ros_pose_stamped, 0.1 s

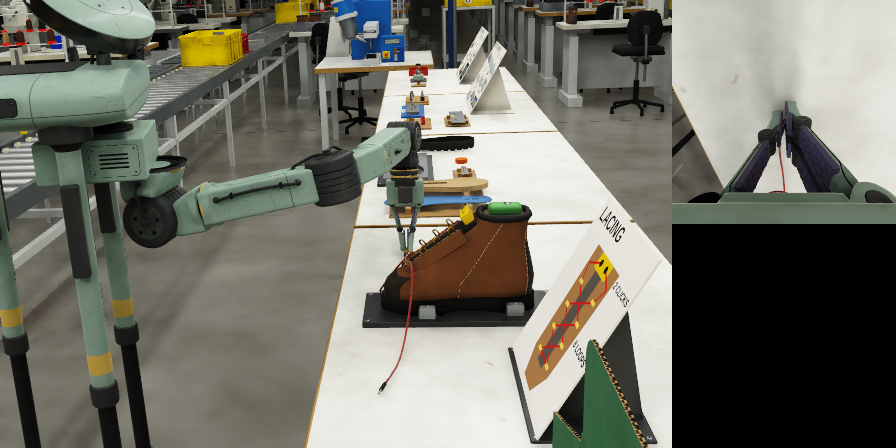R 749 191 24, -2 -14 -99, 99 -14 0, 3. Base. Camera 463 -1659 647, 7 95 -29, 100 -8 -5
pose: {position: {x: 0.7493, y: 0.1907, z: 0.0241}, orientation: {x: 0.753, y: 0.654, z: -0.055, w: 0.047}}
gripper: {position: 0.0026}
base: {forward: 0.0000, left: 0.0000, turn_left: 0.000}

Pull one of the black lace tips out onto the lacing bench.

pose: {position: {x: 0.7490, y: 0.1837, z: 0.0211}, orientation: {x: 0.753, y: 0.654, z: -0.055, w: 0.047}}
gripper: {position: 0.0126}
base: {forward: 0.0000, left: 0.0002, turn_left: 0.000}
